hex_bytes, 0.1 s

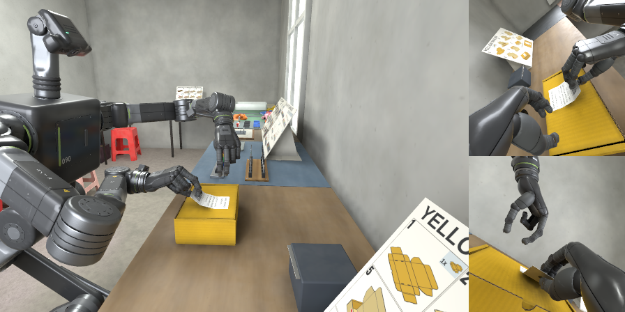R -108 321 723, 79 62 -4, 61 -79 -9, 0, tips 15 42 123, 24 52 125, 6 53 125, -10 42 56, -22 42 51. L -38 278 810, 0 100 -3, -17 3 99, 35, tips 15 -22 125, 24 -72 125, 6 -72 125, -10 -40 66, -22 -39 59. Base. Camera 421, 0 28 96, 100 0 0

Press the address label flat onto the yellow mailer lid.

8088007FE800800800FFF800800800800800800800800800800800800800800800819716875800800800A21800800800800800800800800800800800800800800800800800800
